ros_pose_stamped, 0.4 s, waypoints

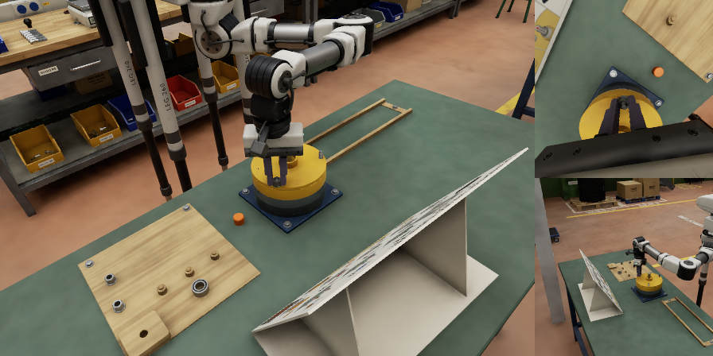R 656 -168 110, -1 0 -100, -68 -73 0, 16. Base. Camera 1119 -533 591, -63 46 -63, 64 76 -8
pose: {position: {x: 0.6558, y: -0.1680, z: 0.1100}, orientation: {x: 0.930, y: -0.368, z: -0.003, w: 0.001}}
gripper: {position: 0.0162}
base: {forward: 0.0000, left: 0.0000, turn_left: 0.000}

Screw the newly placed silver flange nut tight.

pose: {position: {x: 0.6554, y: -0.1688, z: 0.1091}, orientation: {x: 0.929, y: -0.370, z: -0.003, w: 0.002}}
gripper: {position: 0.0312}
